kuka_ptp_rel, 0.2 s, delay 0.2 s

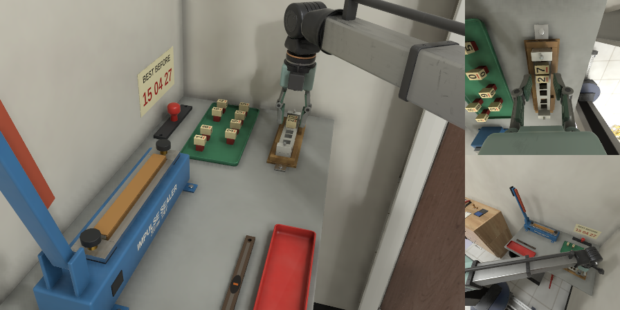R joints -39 88 194 194 0 -88 38, 711 535 897, 1 1 -100, 1 -100 -1, 40. Torso joints 662. Base. Camera -166 467 1345, 82 19 -54, 26 -97 4

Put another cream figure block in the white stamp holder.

PTP_REL {A1 -1.30, A2 0.27, A3 16.6, A4 16.6, A5 0.00, A6 -0.25, A7 1.30}
